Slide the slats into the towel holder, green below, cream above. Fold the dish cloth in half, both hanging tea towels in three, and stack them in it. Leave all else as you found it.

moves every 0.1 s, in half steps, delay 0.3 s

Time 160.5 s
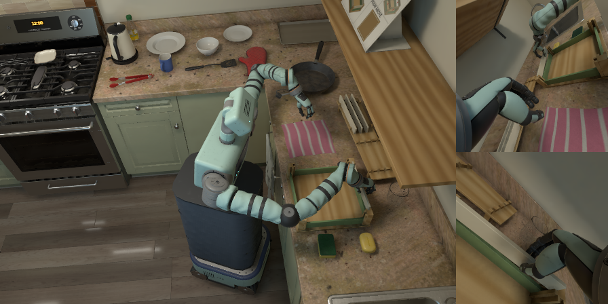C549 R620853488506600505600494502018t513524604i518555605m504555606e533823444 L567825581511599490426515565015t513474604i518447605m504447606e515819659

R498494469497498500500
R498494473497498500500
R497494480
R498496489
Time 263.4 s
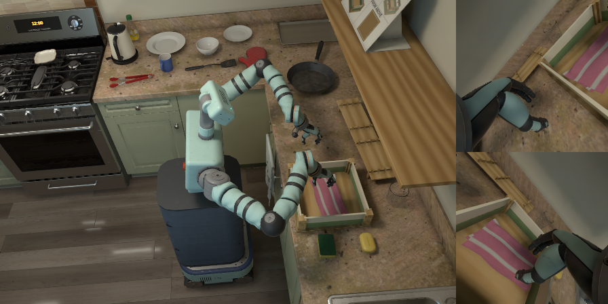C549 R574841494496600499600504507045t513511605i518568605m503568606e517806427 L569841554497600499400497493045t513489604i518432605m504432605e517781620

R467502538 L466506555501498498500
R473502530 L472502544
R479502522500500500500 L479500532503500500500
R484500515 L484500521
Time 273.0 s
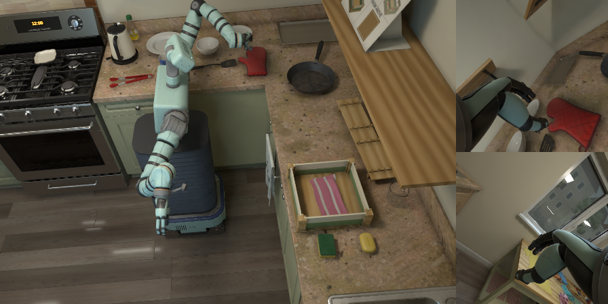C549 R416819432496592462490461408045t513511605i518568605m503568606e384844499 L505811711514592536467539414045t513489604i518432605m504432605e440761727

hold
R498496503
hold
L498498503
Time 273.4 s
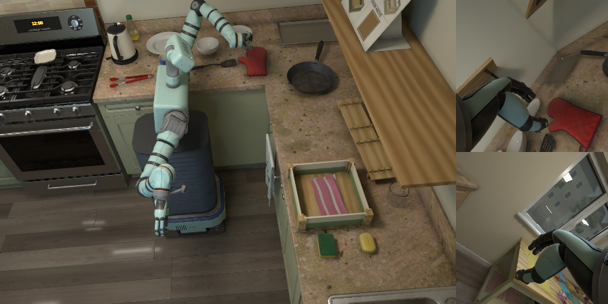C549 R416819431495592461489461409045t513511605i518568605m503568606e384844499 L505811711514592536468539414045t513489604i518432605m504432605e440761727

R499496504 L496498505
hold
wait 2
R506498509500496500500 L497500500500502500500
R514498518500494500500 L498500499500504500500
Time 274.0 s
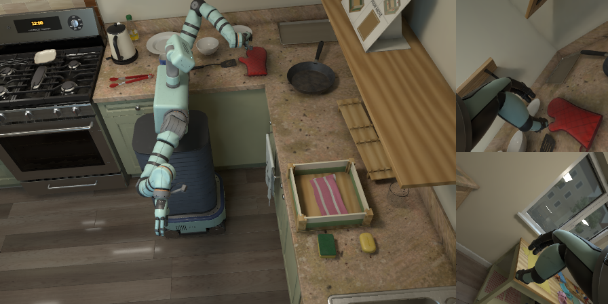C549 R416819431495592461489461409045t513511605i518568605m503568606e384844499 L504811712514592536468539414045t513489604i518432605m504432605e440761727

R524498528500490500500 L500500497500508500500
R532498537500488500500 L499500494500510500500
R541498546501484498500 L500502493500510500500
R550500553501482498500 L503504490501512498500
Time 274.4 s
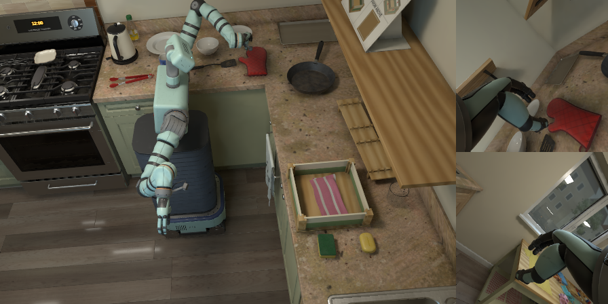C549 R419819434496592461492461408045t513511605i518568605m503568606e384845499 L505812711514592536466539415045t513489604i518432605m504432605e440761727

R560502560500478500500 L502504487501514498500
R568502566500476500500 L501502486500516500500
R568500569501474498500 L501504486500518500500
R570500570501474498500 L502506487498518499500
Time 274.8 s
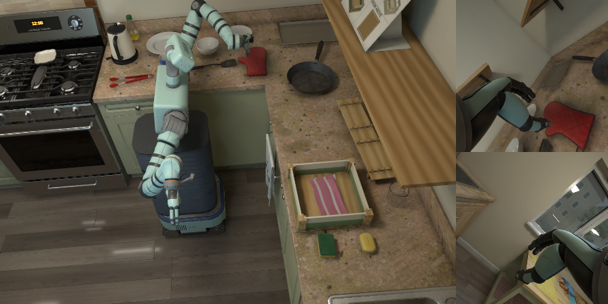C549 R428820443501592461502461408045t513511605i518568605m503568606e386847499 L505812709517592536459540418045t513489604i518432605m504432605e441762729

R570500570503474500500 L502504487498518499500
R570500570503474500500 L502504487500518500500
R570502570501474498500 L502504487500518500500
R570502570501474498500 L501504486501518498500
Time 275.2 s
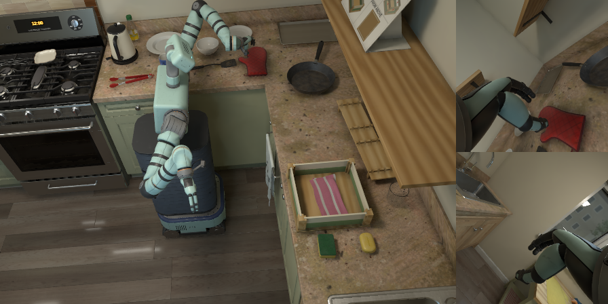C549 R446821459509592461521460411045t513511605i518568605m503568606e388846498 L507814705523592533448540425045t513489604i518432605m504432605e441765731

R570500570503474500500 L501504486501516498500
R570500570503474500500e536470485 L502504487500516500500
R568502569501474498500e542478487 L502504487498518499500
R569500572501474498500 L502504487498518499500
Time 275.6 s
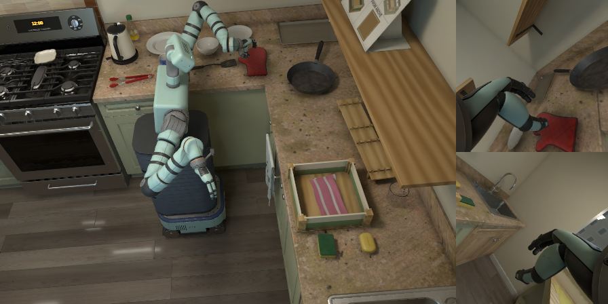C549 R462822474516592464538461416045t513511605i518568605m503568606e390839495 L508815701527591530438541433045t513489604i518432605m504432605e441767733

R567500573501474498500 L502506487500518500500
R565500577501472498500 L502504487500518500500
R561500579501472498500 L501504486500518500500
R557498581501472498500 L501504486501516498500
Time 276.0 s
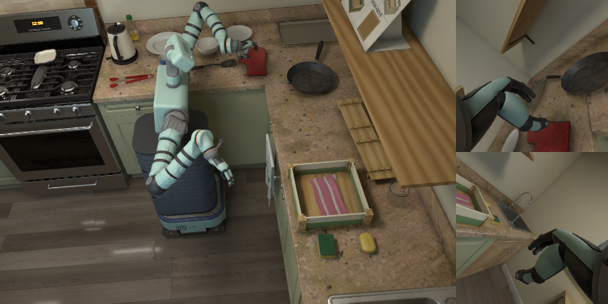C549 R478823490522592468553461425045t513511605i518568605m503568606e399832492 L509817697531591526430541442045t513489604i518432605m504432605e442770735

R552498584500472497500 L504504485500516497500
R548498586500472497500 L504504485498518499500
R543496590501470498500 L501504486500518500500
R539496592501470498500 L502504487500518500500
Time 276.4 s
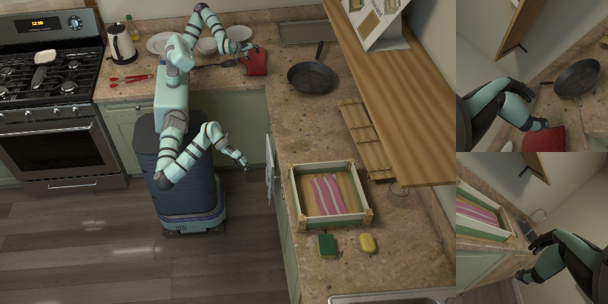C549 R490824505527592472566461435045t513511605i518568605m503568606e409823491 L510818694535591523424542451045t513489604i518432605m504432605e442772737

R536496592500470497500 L502504487498518499500
R532496594500470497500 L502504487498518499500
R528496596501470498500 L502504487500518500500
R527496598501470498500 L501504486501518498500
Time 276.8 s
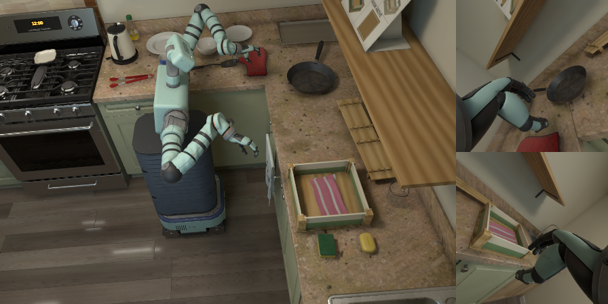C549 R502824527534592479579460453045t513511605i518568605m503568606e418811492 L512820690538591518417542463045t513489604i518432605m504432605e442775739

R525496596502470497500 L502504484500516497500
R525496596502470497500 L504504485498516499500
R526496595500470497500 L504502485500518500500
R526496595501470498500 L502502487500518500500
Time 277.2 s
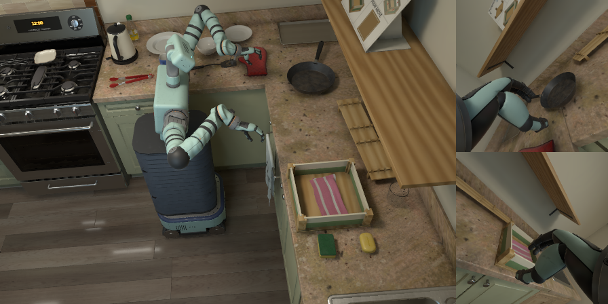C549 R509824548539591486587459471045t513511605i518568605m503568606e428795498 L513821686541590513413543475045t513489604i518432605m504432605e442777741

R524496588502472497500 L502504487498516499500
R521496578502476497500e536468545 L501504488498514499500
R518496566501480498500e534478538 L501500488500512500500
R516496552501482498500 L500500490500510500500
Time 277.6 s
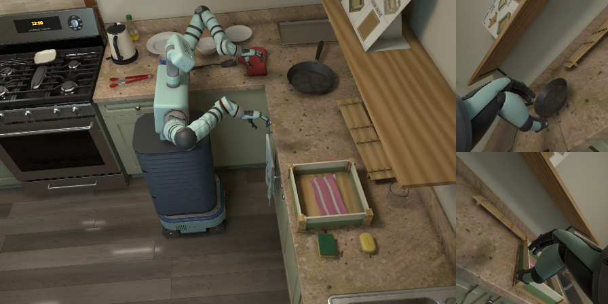C549 R515824569542591495590458490045t513511605i518568605m503568606e436780509 L514823683542590507411543486045t513489604i518432605m504432605e442780743

R511496538502486497500 L499500492498508499500
R505496526501490498500
R501496516 L498498499500502500500
hold
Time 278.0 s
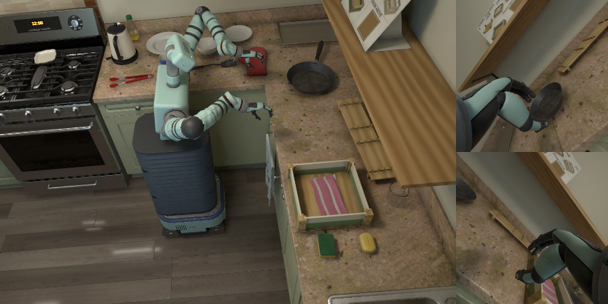C549 R519824582543590501590457503045t513511605i518568605m503568606e443774518 L515824680543590503410543494045t513489604i518432605m504432605e442781744

hold
hold
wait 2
R498496496 L498496496
hold
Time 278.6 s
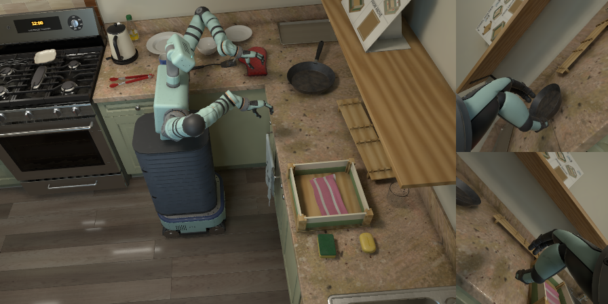C549 R520824585543590502590457505045t513511605i518568605m503568606e445773520 L515824680543590502410543495045t513489604i518432605m504432605e441782744

hold
hold
hold
B500497502
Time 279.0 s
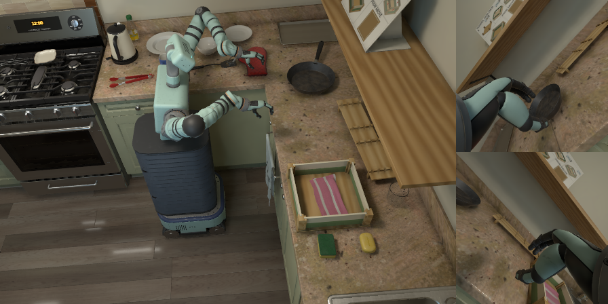C549 R520824585543590502590457505045t513511605i518568605m503568606e444773520 L515824680543590502410543495045t513489604i518432605m504432605e442781744

B501487508
B503473516
R501500486503500500500 B505460524
B506450529
B506444532
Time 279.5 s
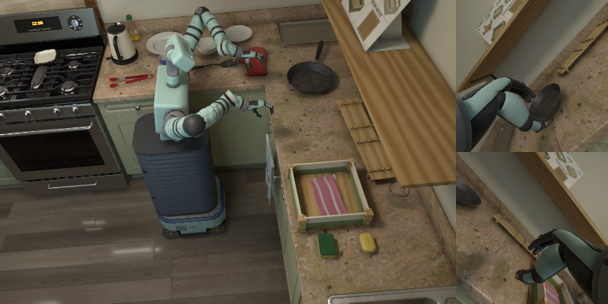C549 R521824585543590502590457507045t513511605i518568605m503568606e446773518 L515824680543590502410543494045t513489604i518432605m504432605e441781742

B506442534
B507445533
B506451529
B504460524
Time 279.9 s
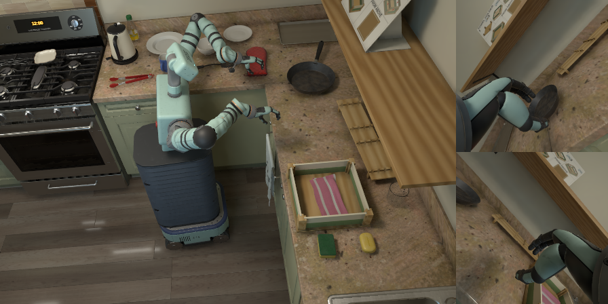C549 R528824573543590507589457514045t513511605i518568605m503568606e459774501 L514824667543590507411543487045t513489604i518432605m504432605e435781724

B503472517
B502486508
B500496504
B499499506
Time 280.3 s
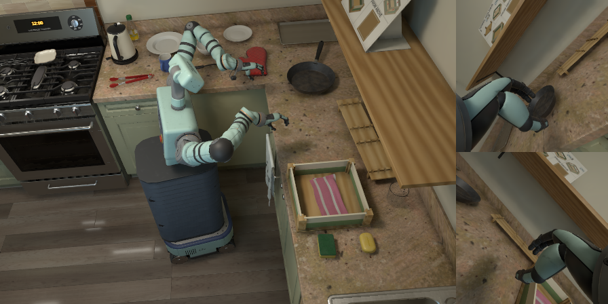C549 R536824564542590511588457521045t513511605i518568605m503568606e474773486 L514824657542590510412543479045t513489604i518432605m504432605e430781706

B498499512
B496499518
B495498524
B495496530
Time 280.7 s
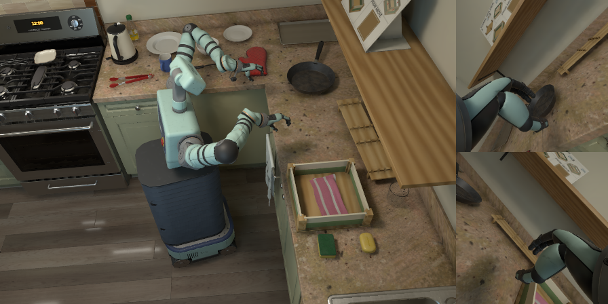C549 R538824564542590512587457524045t513511605i518568605m503568606e477773485 L513824656542590511413543476045t513489604i518432605m504432605e427782703

B494495535
B493495541
B492495546
B492494551
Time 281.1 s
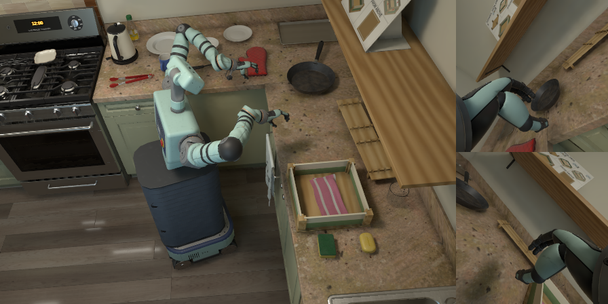C549 R537824571541590515585457530045t513511605i518568605m503568606e482773488 L505824661541590514415543470045t513489604i518432605m504432605e417781702

B491494556
B490493559
B489492563
B488491568
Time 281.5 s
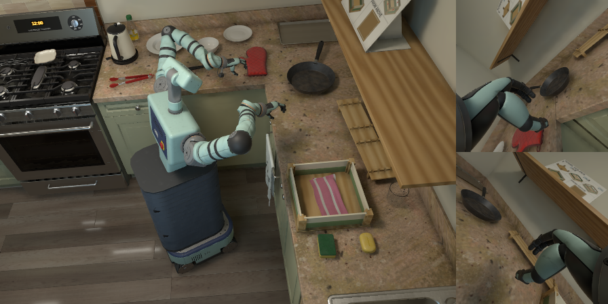C549 R534824587538590520580457542045t513511605i518568605m503568606e492773496 L490824671538590520420543458045t513489604i518432605m504432605e397781699

B488491571
B488491574
B487491577
B487490578
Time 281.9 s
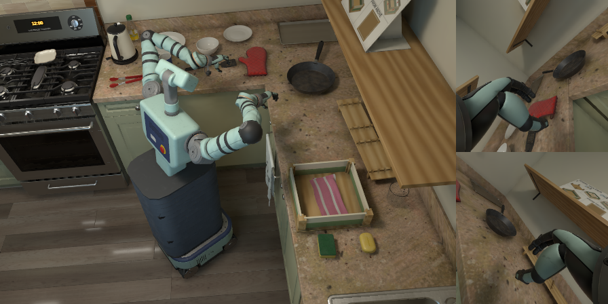C549 R526824606534590528570457557045t513511605i518568605m503568606e502773509 L467824680534590527430543444045t513489604i518432605m504432605e370781690

B486490580
B486490582
B486489583
B486489583
